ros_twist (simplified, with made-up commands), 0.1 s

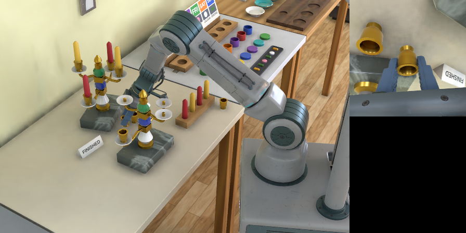R 584 -274 48, 46 9 -88, -19 98 0, 28. Base. Camera 233 1153 1153, 9 -79 -60, -99 -11 -1

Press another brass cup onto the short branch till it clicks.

twist: {linear: {x: -0.100, y: 0.016, z: 0.200}, angular: {x: -0.01, y: -0.01, z: 0.64}}
gripper: {position: 0.017}
cmd_vel: {linear: {x: 0.000, y: 0.000}, angular: {z: 0.00}}
